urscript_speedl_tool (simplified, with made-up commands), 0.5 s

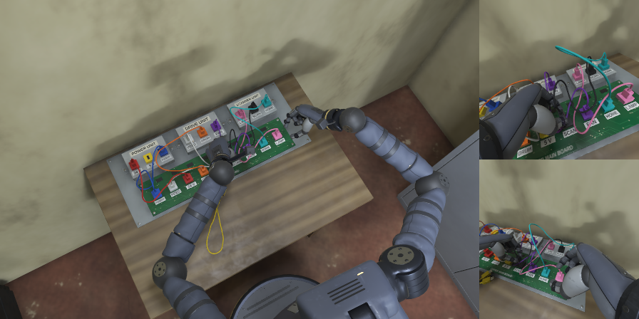R 196 1334 601, -49 83 -26, -47 0 88, 14, tips 15 27 124, 15 67 125, 7 44 74, -10 40 66, -21 39 60. L 11 1425 562, 34 92 19, 48 0 -88, 3, tips 15 -35 124, 16 -60 125, 7 -45 62, -10 -43 56, -22 -42 51. Base. Camera 1489, 2 94 35, 100 -3 0

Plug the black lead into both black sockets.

right: speedl(in_tool([0.000, 0.000, 0.000, 0.00, 0.00, 0.00]), a=5)
right: rq_move(217)
right: set_thumb([0.000, 0.000, 0.000])
right: set_index([0.000, 0.000, 0.000])
right: set_middle([0.000, 0.000, 0.000])
right: set_ring([0.000, 0.000, 0.000])
right: set_little([0.000, 0.000, 0.000])
left: speedl(in_tool([0.014, 0.019, 0.016, 0.01, -0.02, 0.02]), a=5)
left: rq_move(255)
left: set_thumb([0.000, 0.000, 0.000])
left: set_index([0.000, 0.000, 0.000])
left: set_middle([0.000, 0.000, 0.000])
left: set_ring([0.000, 0.000, 0.000])
left: set_little([0.000, 0.000, 0.000])
set_base([0.000, 0.000, 0.000])
